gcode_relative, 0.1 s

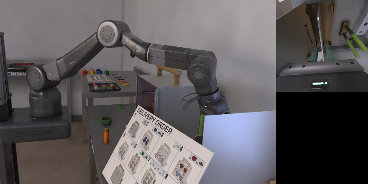R 658 -539 990, 41 0 -91, 0 100 0, 26. Base. Camera 172 -1202 1306, 27 93 -24, 96 -27 3

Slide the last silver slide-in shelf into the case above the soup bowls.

G91 G1 X3.5 Y0.0 Z-9.6
